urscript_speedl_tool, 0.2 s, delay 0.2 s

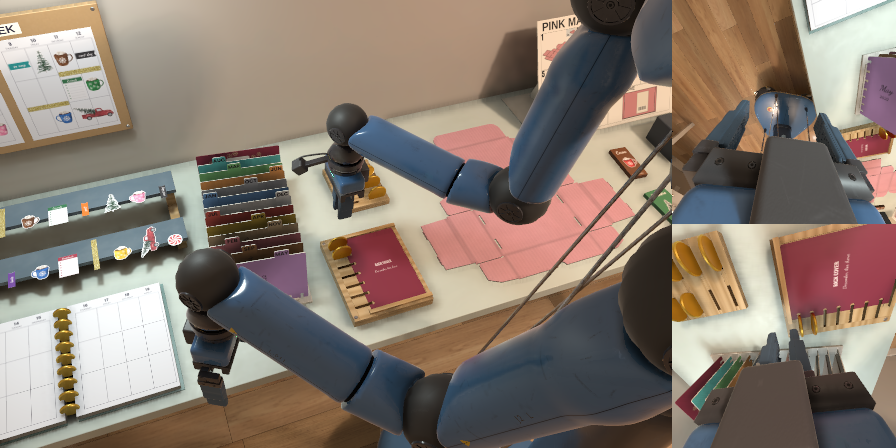R 43 925 821, 0 100 0, 34 0 -94, 18. L -134 822 413, 0 100 0, 17 0 99, 94. Base. Camera 1035, 2 77 64, 100 -3 0

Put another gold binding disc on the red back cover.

speedl(in_tool([0.081, -0.222, 0.001, 0.00, 0.00, 0.00]), a=5) # right
rq_move(207) # right
speedl(in_tool([0.000, 0.000, 0.000, 0.00, 0.00, 0.00]), a=5) # left
rq_move(0) # left
set_base([0.000, 0.000, 0.00])
